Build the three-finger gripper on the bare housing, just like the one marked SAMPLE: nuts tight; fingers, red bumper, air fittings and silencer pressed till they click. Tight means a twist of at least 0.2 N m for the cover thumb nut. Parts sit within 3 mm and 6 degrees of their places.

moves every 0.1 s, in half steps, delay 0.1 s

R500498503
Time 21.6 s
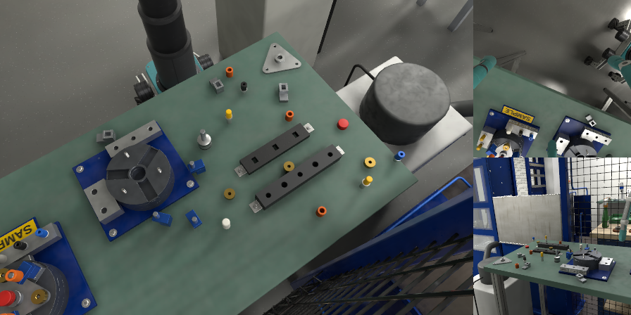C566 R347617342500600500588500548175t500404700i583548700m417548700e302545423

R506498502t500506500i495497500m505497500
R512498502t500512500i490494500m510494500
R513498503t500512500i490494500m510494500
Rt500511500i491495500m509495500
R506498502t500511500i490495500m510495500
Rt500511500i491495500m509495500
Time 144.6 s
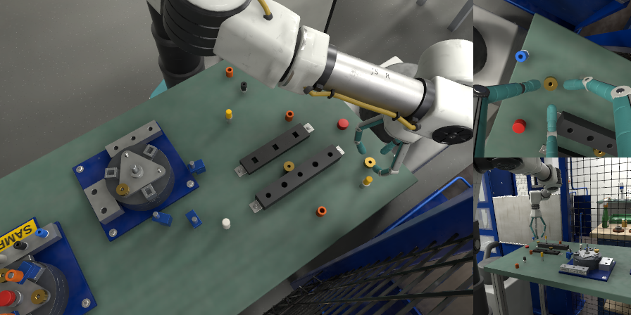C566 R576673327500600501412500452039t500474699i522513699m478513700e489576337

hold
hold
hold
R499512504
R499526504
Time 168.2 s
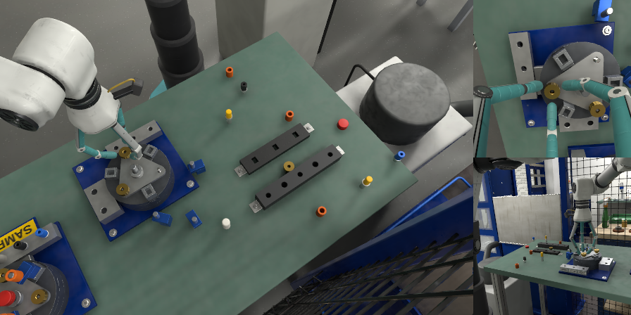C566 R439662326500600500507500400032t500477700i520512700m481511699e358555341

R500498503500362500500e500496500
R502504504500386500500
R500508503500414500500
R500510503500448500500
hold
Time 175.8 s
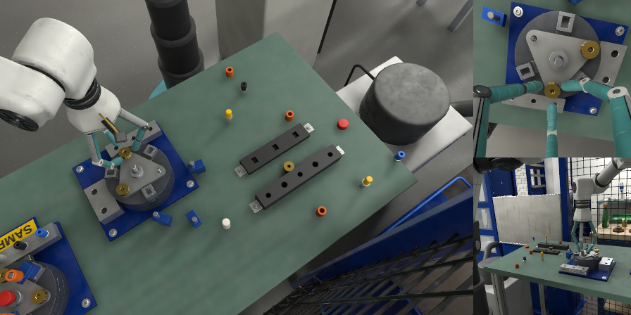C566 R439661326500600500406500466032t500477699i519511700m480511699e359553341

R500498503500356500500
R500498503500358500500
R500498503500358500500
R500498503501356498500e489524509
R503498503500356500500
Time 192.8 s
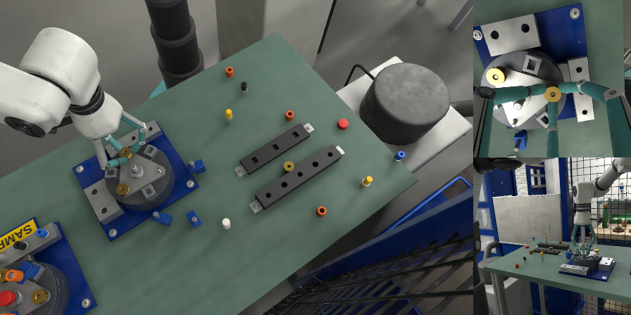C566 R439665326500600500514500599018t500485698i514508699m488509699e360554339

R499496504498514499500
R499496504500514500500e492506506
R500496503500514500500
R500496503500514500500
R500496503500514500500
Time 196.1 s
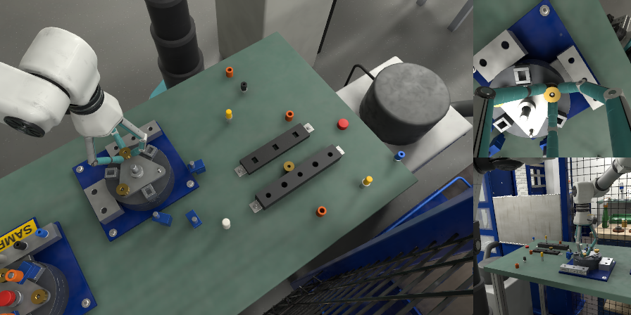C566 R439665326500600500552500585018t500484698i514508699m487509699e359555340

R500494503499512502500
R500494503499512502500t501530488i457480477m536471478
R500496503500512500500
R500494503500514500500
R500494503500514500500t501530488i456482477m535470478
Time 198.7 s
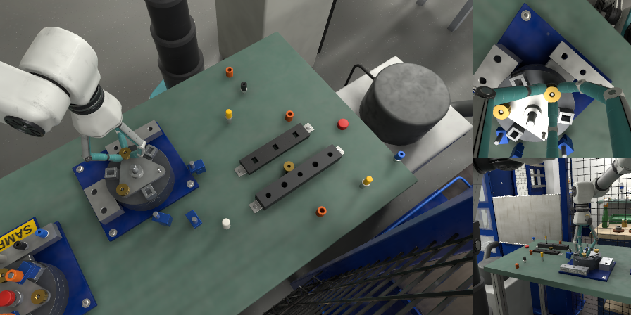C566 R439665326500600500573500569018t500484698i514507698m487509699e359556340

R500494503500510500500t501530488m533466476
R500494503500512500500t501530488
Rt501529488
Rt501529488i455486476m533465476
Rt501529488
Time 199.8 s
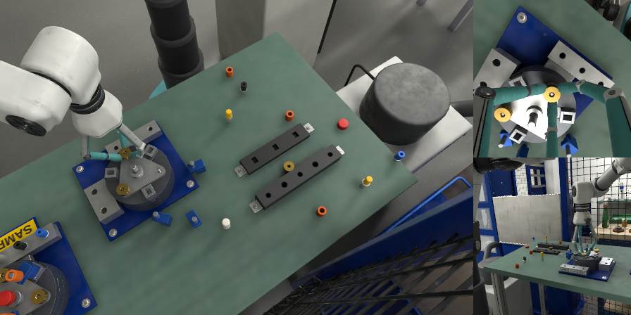C566 R439665326499600500577500564018t500484698i514507698m487508699e359556340

R500496503500530500500t501530488
R500494503500542500500t501530488
R500494503500544500500t501523491i465489484m529478484
R500494503500534500500t500508498i487497496m509490496
Rt500499500i500501500m499500500
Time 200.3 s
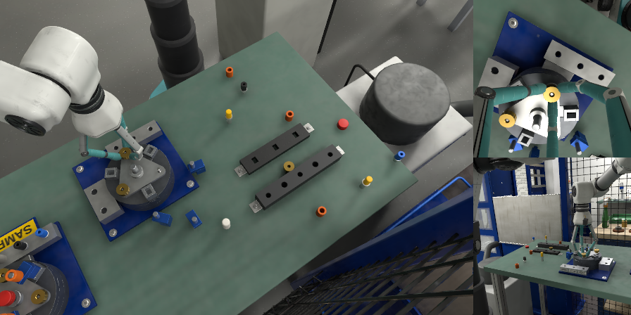C566 R439665326500600500587500549019t500484698i514507698m487509699e359555340

R500496503500510500500t500498500i500502500m497498500
Rt500498500i500503500m497498500
Rt500498500i500502500m498499500
Rt500496500i504503500m495502500
Rt500495500i505504500m495503500
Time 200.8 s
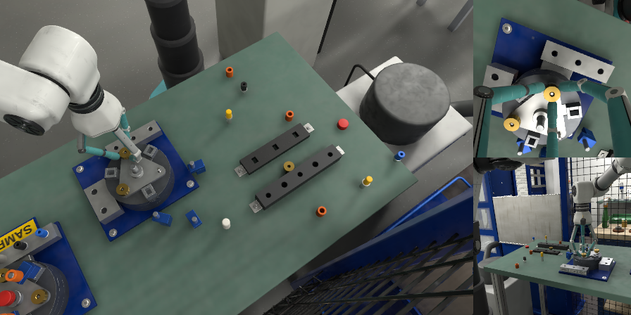C566 R439665326500600500591500541025t500481699i517509699m484509699e359555340

Ri504503500
Rt500498501
hold
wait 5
R503478503
R509458502500496500500t500503500i498499500m502499500e488504511
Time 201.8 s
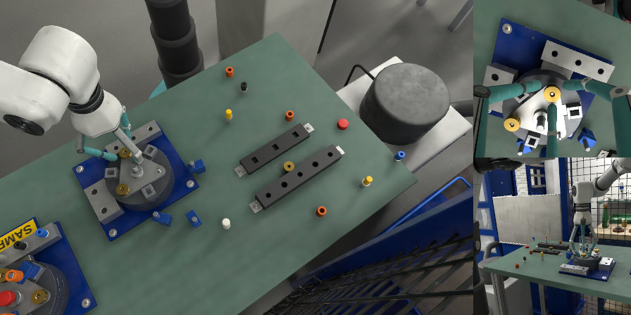C566 R439665326500600500591500541036t500475700i521512699m479512699e359555340

R530444505500478500500t500505500i496498500m504498500
R556446506500454500500t500505500
R587464506500432500500t500505500i496498500m504498500
R610484507500418500500t500505500i497498500m504498500
R623500507500410500500t500505500i497498500m504498500
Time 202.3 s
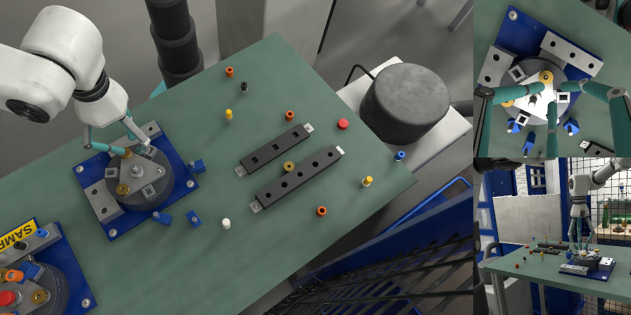C566 R446657327500600500582500558026t500481700i517510699m483510699e362556337

R627510508500406500500t500505500i497498500m504497500
R627514508500404500500t500505500i497498500m504497500
R627516508500404500500t500505500i497498500m504497500
R626516510498406499500i497498500m504498500e629508442
R627516511498406499500i497498500m503498500e628506452
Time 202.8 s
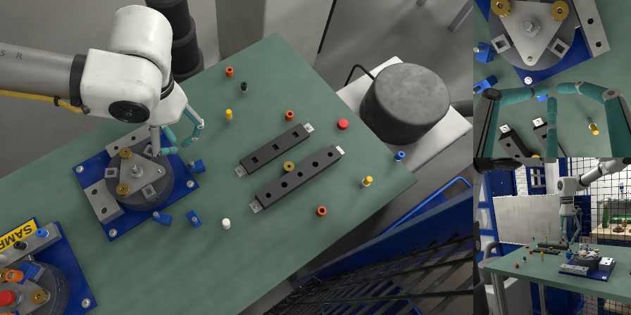C566 R470658328500600500531500595011t500490700i512507699m490506699e387558321

R626516510498406499500i497498500
R626516510498404499500t500501500i499500500
R626516510500404500500t500506498i495497498m506497498
R627516508500404497500t500501500i499500500m500500501
R627514508500404497500t500498501i499500501m499501501
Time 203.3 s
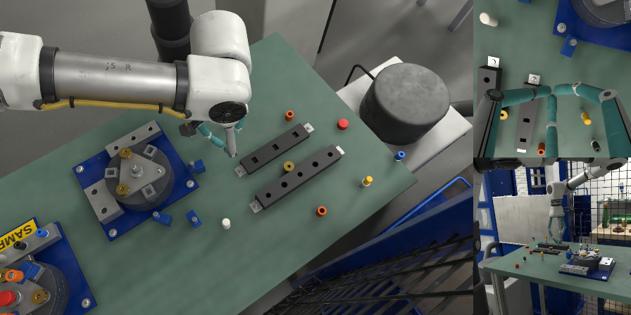C566 R495662330499600500466500594003t500493699i508505699m494504699e414560313

R626516510500406497500
R623516510498406499500t500499500e620512505
R618516509498406499500e617512511
R608514509498404499500e603514515
R594516507501406498500e586514516
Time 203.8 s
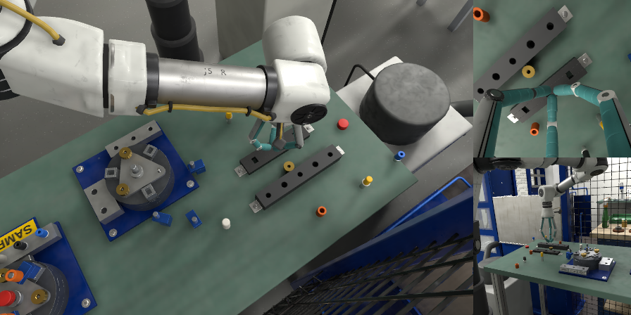C566 R521666331500600500416500554004t500492700i507505700m493504700e439563313

R570524507501420498500
R547530506500438497500
R526524504498462499500
R510512503498480499500
hold
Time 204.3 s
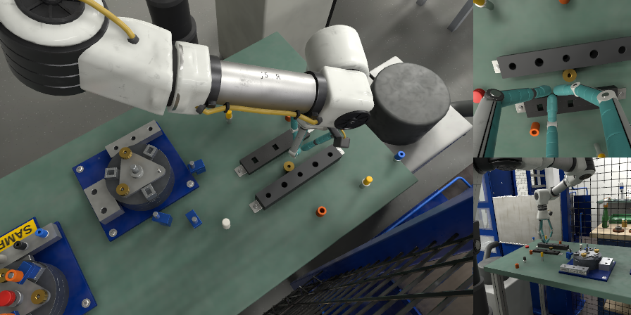C566 R535671332500600500400500506004t500492699i507505700m493504700e453566316

hold
hold
hold
R500512503
R499524502
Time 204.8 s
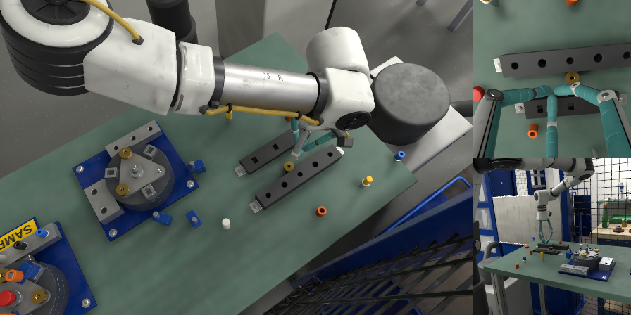C566 R535672332500600500400500503004t500492699i507505700m493504700e454566316

R497536503
R499540502
R499536504
R499530504
R499520504
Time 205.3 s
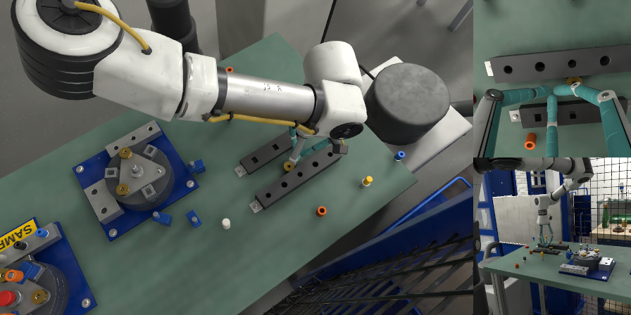C566 R535679332500600500400500503004t500492699i507505700m493504700e455570317

R499514502
R494508498
R488502495
R484498491
R479498490
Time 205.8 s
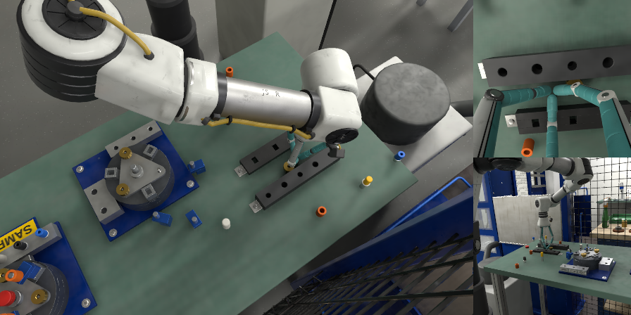C566 R534682331500600500400500503004t500492699i507504700m493504700e455571317

R475498486
R469498484
R463498479
R457498476
R455498472
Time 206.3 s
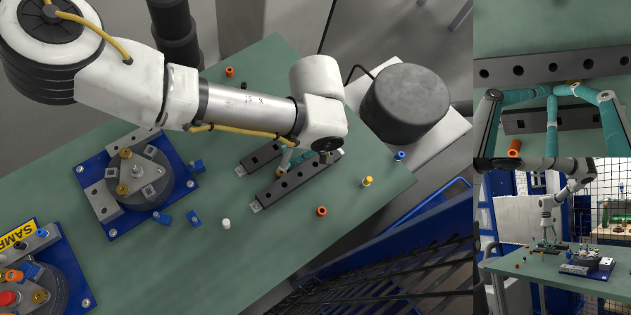C566 R529682328500600500400500503003t500492699i507504699m493504700e450571316

R451498471i501500500
R449498470
R449496470
R449496470
R452496470
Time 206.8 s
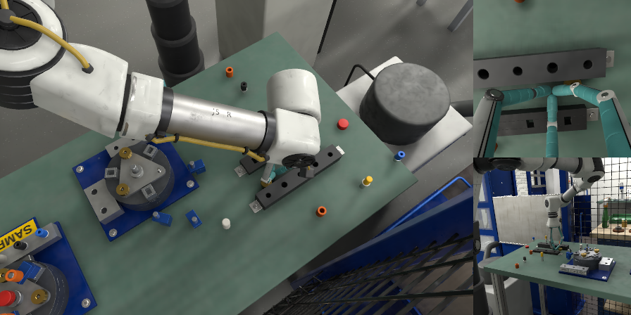C566 R519682321500600500400500503003t500492699i506503699m493504700e440570314

R455498472
R458498475i502501501
R463498479
R467498483i502502501
R473498485
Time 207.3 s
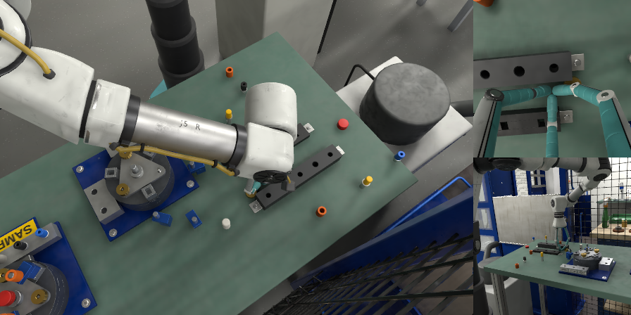C566 R511682315500600500400500503003t500492699i507504699m493504700e432569313

R478498489
R485496493
R488496495e490494499
Re496492499
Ri500500501
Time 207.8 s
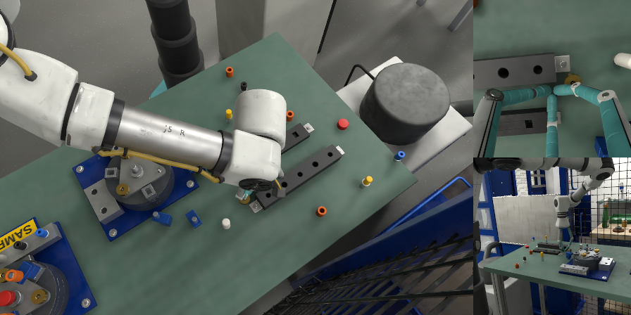C566 R507682313500600500400500503004t500492699i508505700m493504700e428568313

Ri500499500
hold
hold
R499482502500498500500t500495500i504503500m495502500
R497466500500494500500t500489500i509506500m491505500
R495458496500480500500t500485500i513508500m487507500
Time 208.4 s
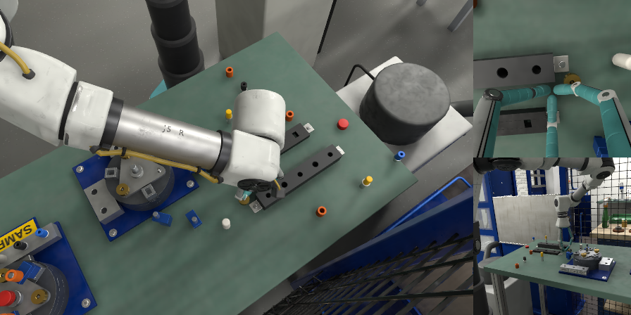C566 R507681313500600500400500502009t500489699i509505700m490506700e428567313

R492462494500464500500t500488500i511506500m489506500
R489470488500450500500
R487476484500444500500
R487480481500442500500
R487482481500440500500
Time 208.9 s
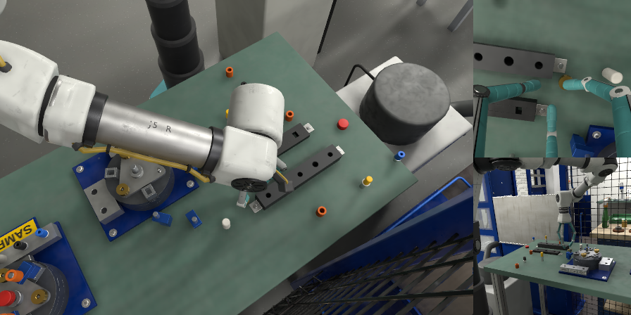C566 R505675310500600500403500475038t500474700i522513700m478513700e424565312

R486488483500440500500
R486492483500442500500
R489504485500452500500
R491514489500466500500
R494514495500480500500
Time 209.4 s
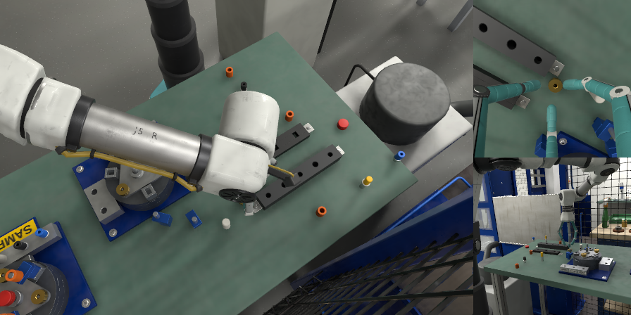C566 R503673306500600500420500441038t500474700i522513700m478513700e422564312

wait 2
R500498503
R500498503
hold
R500506503
R500518503
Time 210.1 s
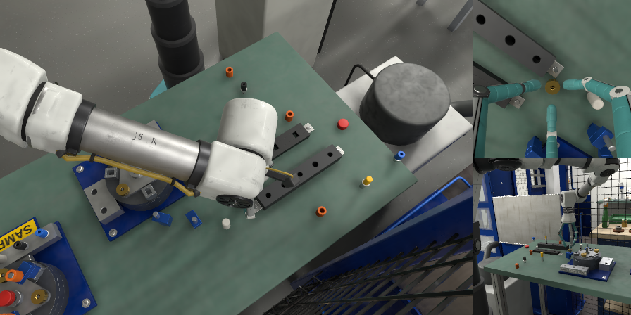C566 R502675305500600500423500436038t500474700i522513700m478513700e422565313

R502530501
R502534501
R499528502
hold
hold
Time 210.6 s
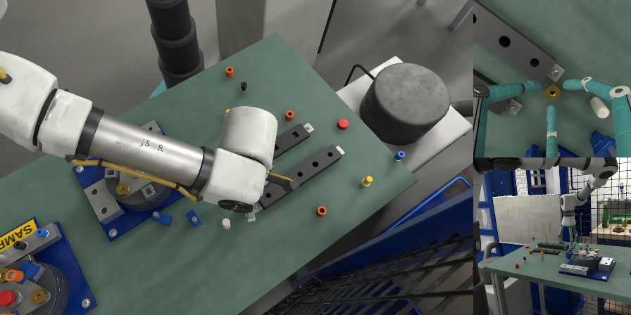C566 R503681305500600501423500436038t500474700i522513700m478513700e424567313

hold
Rt500505500i495497500m505497500
hold
Rt500505500m505497500
Rt500505500i496498500m505498500
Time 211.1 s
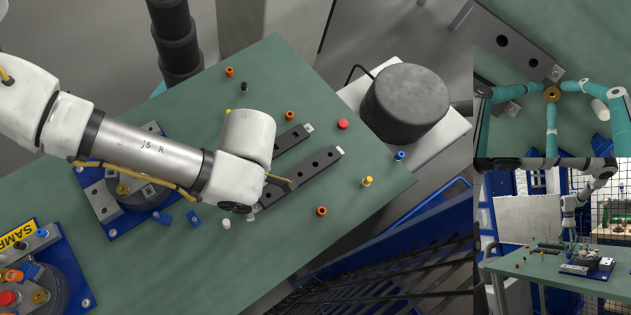C566 R503682305500600500423500436028t500479699i518510700m482510700e424568313

Rt500504499i495497498m506497498
Rt500502500i498499500m502499500
Rt500503499i496498499m504498499
Rt500507498i491495497m509495497
Rt500511497i486492495m515492495
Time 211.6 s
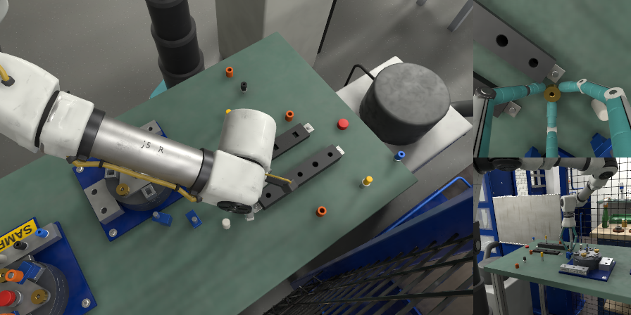C566 R503682305500600500423500436022t500483699i516509700m485509700e424568313

Ri486492495
Rt500510497m514492495
Rt500509497
Ri486493495
hold
hold
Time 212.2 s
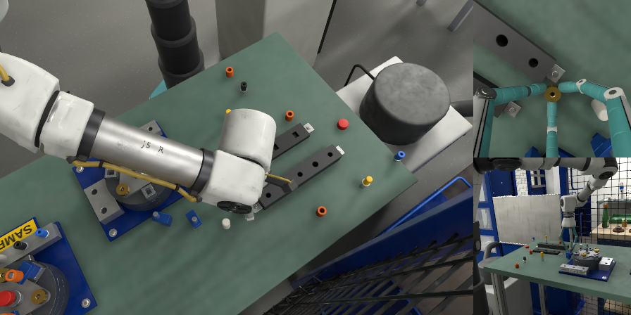C566 R503682305500600500423500436020t500484699i515508699m486508699e424568313

R497478503
R493458505500494500500e486478498
R481442507500470500500e466472500
R466438513500444500500
R448440518500424500500
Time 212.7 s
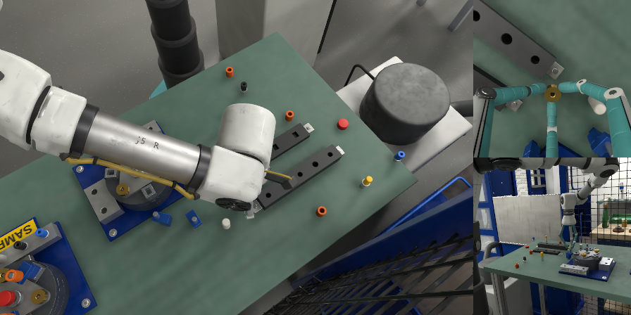C566 R502677305500600500426500433020t500484699i515509699m486508700e422565313

R432440521500414500500
R421440525500410500500
R414442527500410500500
R413442528500410500500
R413444528502410501500
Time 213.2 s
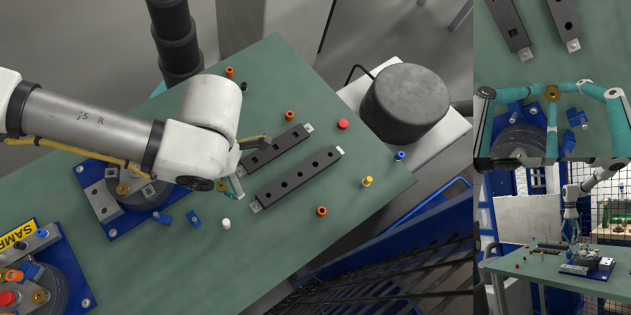C566 R489666309500600500473500404020t500484699i515509699m486508700e406561315

R410444528502410501500
R410446528502410501500
R413446528502410501500
R416452528500410503500
R424464524500410500500
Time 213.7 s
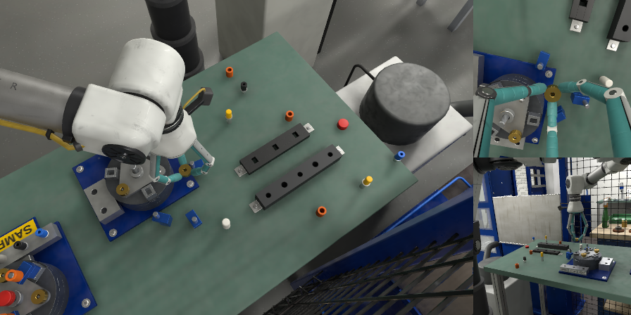C566 R471655313501600500534500406020t500484699i515509699m486508700e386558321

R431478522500414500500e431498544
R448502518500436500500
R466518513
R482522508
R493514505500496503500
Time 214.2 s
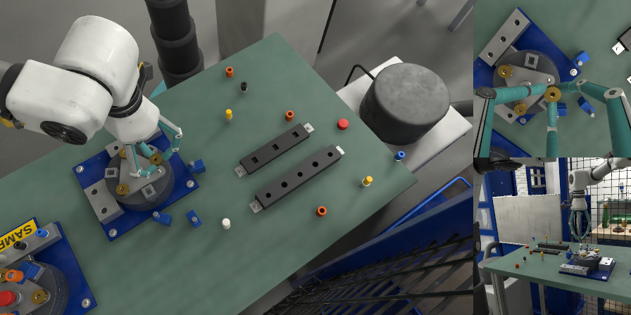C566 R458652317501600500576500435020t500484699i515509699m486508700e373557329

hold
hold
R499498504500500500500
hold
hold
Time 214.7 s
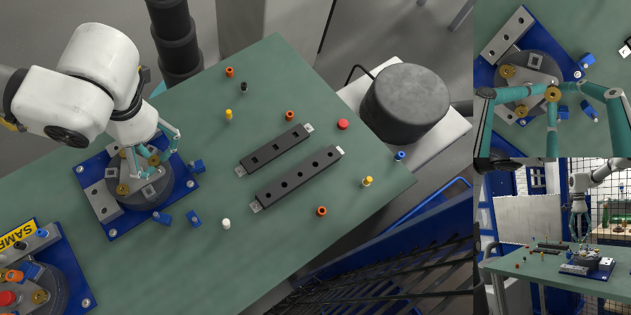C566 R457655317499600500577501436020t500484699i515509699m486508700e373557328

R499510504498500499500i485493494m515492494
R499522504
R499530504
R499530504
R499524504
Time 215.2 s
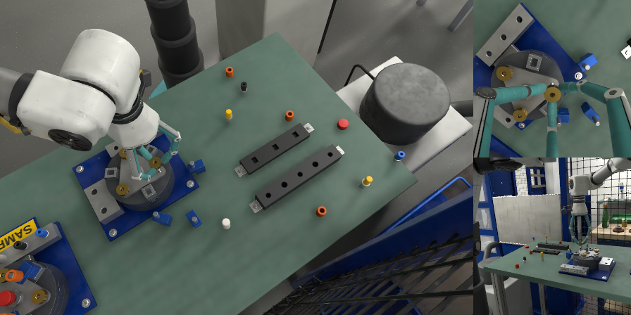C566 R457658317500600500577500436020t500484699i514509699m485508699e374557328

R500520503
R500514503
R500512503498500499500
R500512503
R499512504
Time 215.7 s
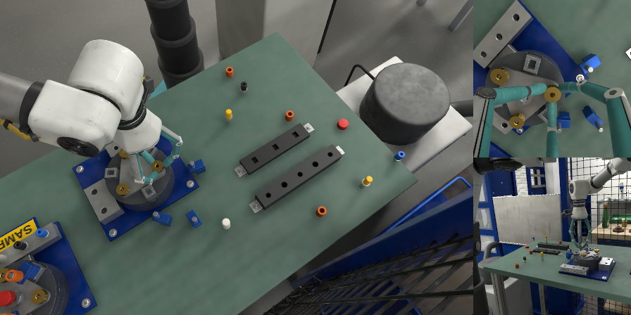C566 R457662317500600499577499436020t500484699i514509699m485508699e375557327

hold
hold
hold
hold
R500496503
R500494503502506501500
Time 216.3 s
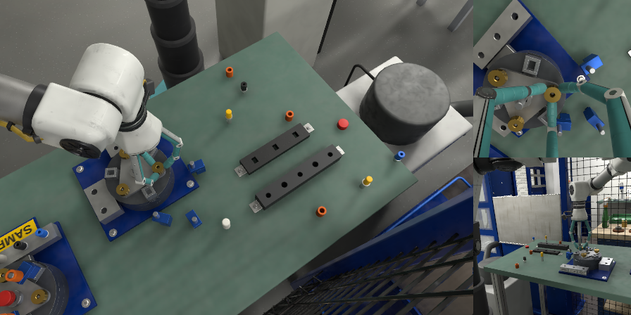C566 R457664317500600499577499436020t500484699i514509699m485508699e375558327

R500494503502544501500i486493495m516493494
R500494503502586501500
R500494503500622500500
R502494504500638500500
R502494504500644500500
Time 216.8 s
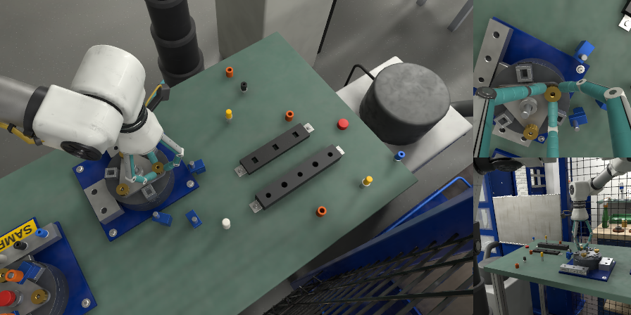C566 R457664317500600500542500409020t500484699i515508699m486509699e376557327

R500494503500644500500
R500494503500644500500i485494495m514491494
R500494503498644499500
R500494503498646499500
R500494503497646500500
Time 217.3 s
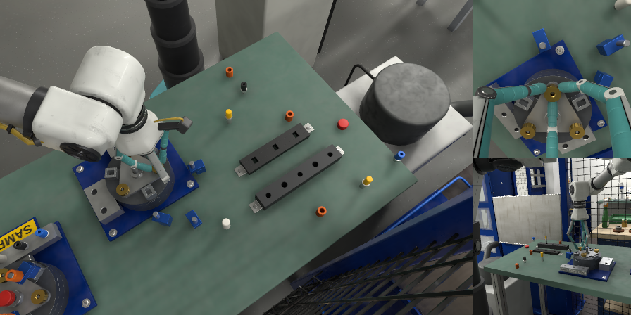C566 R457664317500600501447501415020t500484699i515508699m486509699e376557327

R500494503500646500500
R500494503500646500500
R500494503500646500500
R499494504500646500500
R499494504499644502500
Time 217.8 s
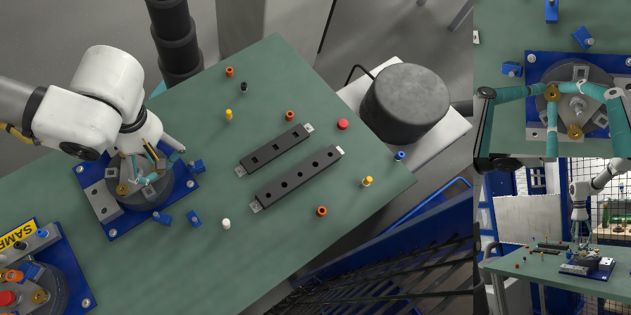C566 R458664317501600500400501499020t500484699i515508699m486509699e376556327

R499494504499644502500i484495495
R499494504500644500500
R499494504500646500500
R499494504500646500500
R499494504500646500500
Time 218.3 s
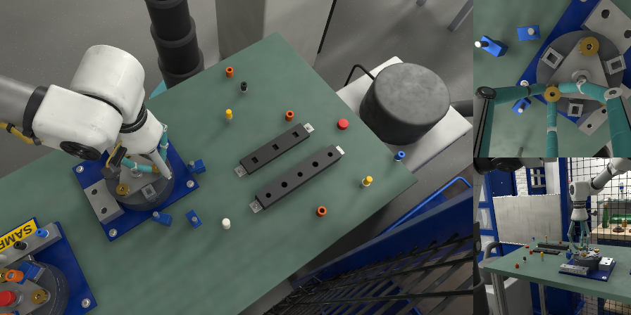C566 R457664317500600500444500583020t500484699i515509699m486508699e376556327

R499494504500646500500
R500494506500646500500
R500494506500644500500
R500494506500644500500
R500494506500644500500
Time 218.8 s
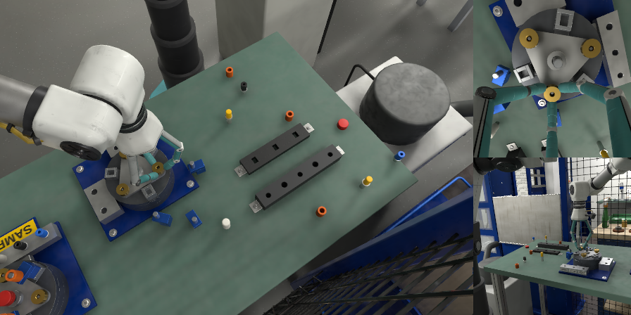C566 R457664317500600500539500592020t500484699i515508699m486508699e376556327

R500494506500646500500
R502494504500646500500
R500494503500638500500t500507498i489496496m511494496
R500494503500602500500t500502499i496499499m504498499
R500492503t500499500i501500500m499500500
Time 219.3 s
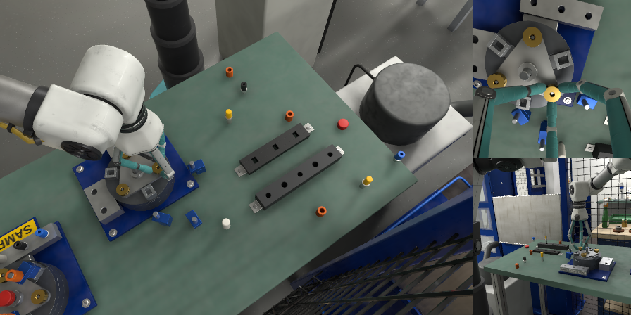C566 R457664317500600500598500519021t500483699i514508699m485508699e376555326

Rt500499500i501501500m499501500
Rt500499500i501501500m498501500
R499496504t500498500i502501500
Rt500497500i503502500m498501500e497508503
Re493514502
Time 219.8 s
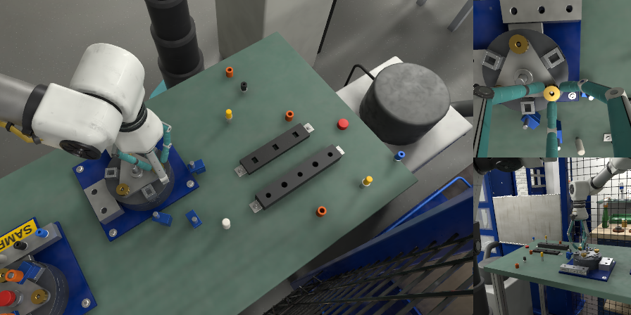C566 R458663317500600500600500502026t500480699i517510700m483509700e376555327

Rm498501500e493518505
Rt500499500
Rm499501500e496512505
Re496512505
R500496503500498500500i501500500
R500490503500484500500
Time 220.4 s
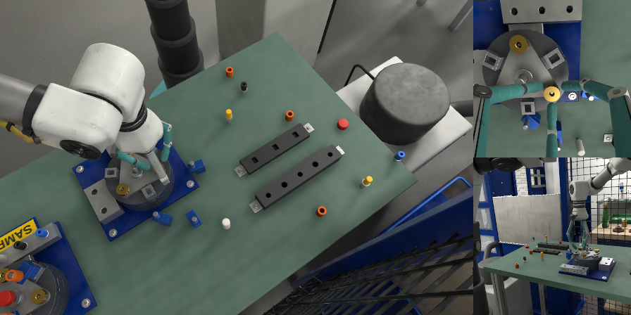C566 R457663317500600500600500503032t500478699i519511700m481511700e376556327

R500486503500464500500
R500486503500428500500
R500490503500396500500
R500494503500372500500
R500496503500362500500
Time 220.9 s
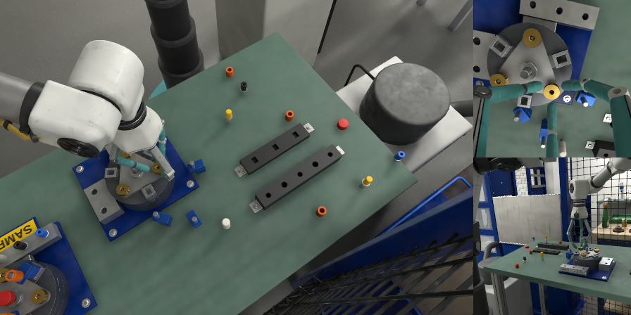C566 R457662317500600500594500534032t500478699i520511700m480511700e376556327

R499498504500358500500
R500498503500358500500
R499498504500358500500
R500498503500358500500
R500496503500358500500
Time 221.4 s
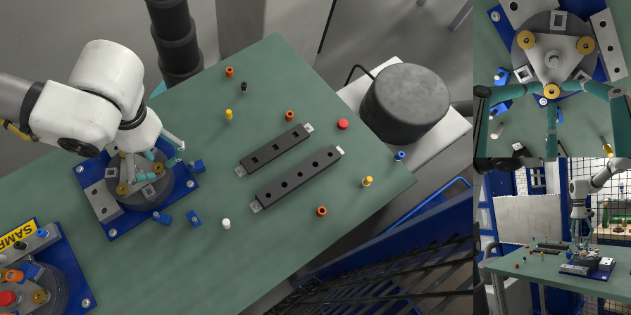C566 R457662317500600500527500596032t500478699i520511700m481511700e376555327

R499496504500358500500
R499496504500358500500
R499498504501356498500
R499498502501356498500
R499498502501356498500
